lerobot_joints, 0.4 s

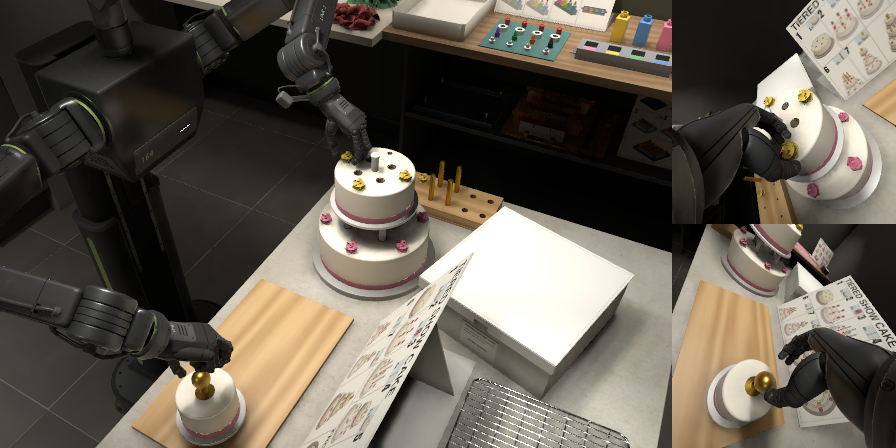R joints 119 77 -123 92 123 -58 -48, 501 -383 1057, 0 0 -100, 61 79 0, 44, tips 13 11 104, 20 67 105, 5 68 105, -8 34 56, -18 32 50. L joints 129 36 -117 118 79 -66 83, 500 94 1144, 0 0 -100, -100 2 0, 32, tips 12 -17 104, 20 -61 105, 6 -61 105, -8 -34 55, -18 -33 50. Torso joints 769. Base. Camera 949 -733 1811, -37 64 -67, 88 48 -2
{"right_j1.pos": 118.6, "right_j2.pos": 76.8, "right_j3.pos": -123.1, "right_j4.pos": 92.0, "right_j5.pos": 122.8, "right_j6.pos": -57.6, "right_j7.pos": -48.5, "right_grip.pos": 54, "right_thumb_x.pos": 12.7, "right_thumb_y.pos": 11.4, "right_thumb_z.pos": 104.4, "right_index_x.pos": 19.6, "right_index_y.pos": 67.5, "right_index_z.pos": 105.1, "right_middle_x.pos": 5.2, "right_middle_y.pos": 67.6, "right_middle_z.pos": 104.8, "right_ring_x.pos": -8.3, "right_ring_y.pos": 33.8, "right_ring_z.pos": 55.6, "right_little_x.pos": -17.9, "right_little_y.pos": 32.4, "right_little_z.pos": 49.8, "left_j1.pos": 128.9, "left_j2.pos": 36.3, "left_j3.pos": -116.8, "left_j4.pos": 118.3, "left_j5.pos": 78.6, "left_j6.pos": -66.1, "left_j7.pos": 83.2, "left_grip.pos": 39, "left_thumb_x.pos": 12.3, "left_thumb_y.pos": -17.3, "left_thumb_z.pos": 104.1, "left_index_x.pos": 19.7, "left_index_y.pos": -61.5, "left_index_z.pos": 105.3, "left_middle_x.pos": 5.6, "left_middle_y.pos": -61.4, "left_middle_z.pos": 104.9, "left_ring_x.pos": -8.3, "left_ring_y.pos": -33.9, "left_ring_z.pos": 55.1, "left_little_x.pos": -18.0, "left_little_y.pos": -32.6, "left_little_z.pos": 50.2, "t1.pos": 768.9, "forward.pos": 0.0, "left.pos": 0.0, "turn_left.pos": 0.0}

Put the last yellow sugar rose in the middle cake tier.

{"right_j1.pos": 118.7, "right_j2.pos": 76.8, "right_j3.pos": -123.1, "right_j4.pos": 92.1, "right_j5.pos": 122.7, "right_j6.pos": -57.7, "right_j7.pos": -48.4, "right_grip.pos": 54, "right_thumb_x.pos": 12.9, "right_thumb_y.pos": 11.5, "right_thumb_z.pos": 104.4, "right_index_x.pos": 19.6, "right_index_y.pos": 67.5, "right_index_z.pos": 105.1, "right_middle_x.pos": 5.2, "right_middle_y.pos": 67.8, "right_middle_z.pos": 104.8, "right_ring_x.pos": -8.4, "right_ring_y.pos": 33.9, "right_ring_z.pos": 55.7, "right_little_x.pos": -17.7, "right_little_y.pos": 32.3, "right_little_z.pos": 49.7, "left_j1.pos": 132.7, "left_j2.pos": 38.9, "left_j3.pos": -116.7, "left_j4.pos": 115.7, "left_j5.pos": 83.2, "left_j6.pos": -69.7, "left_j7.pos": 80.5, "left_grip.pos": 39, "left_thumb_x.pos": 12.0, "left_thumb_y.pos": -17.6, "left_thumb_z.pos": 104.1, "left_index_x.pos": 19.7, "left_index_y.pos": -61.5, "left_index_z.pos": 105.2, "left_middle_x.pos": 5.7, "left_middle_y.pos": -61.3, "left_middle_z.pos": 104.9, "left_ring_x.pos": -8.6, "left_ring_y.pos": -33.3, "left_ring_z.pos": 54.6, "left_little_x.pos": -17.6, "left_little_y.pos": -32.7, "left_little_z.pos": 49.6, "t1.pos": 768.1, "forward.pos": 0.1, "left.pos": 0.1, "turn_left.pos": 0.0}
